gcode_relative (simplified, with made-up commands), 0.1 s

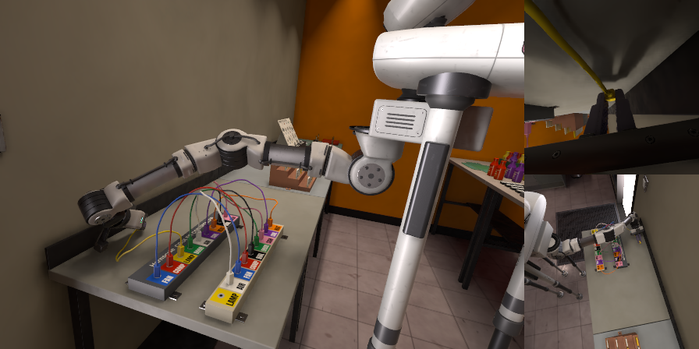R 837 251 31, 36 -72 -59, 89 45 -1, 12. Base. Camera 120 732 449, 49 -83 -27, -84 -53 8

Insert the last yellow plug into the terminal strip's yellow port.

G91 G1 X-3.2 Y0.5 Z19.2 A2.1 B-1.6 C-0.7 S9.5
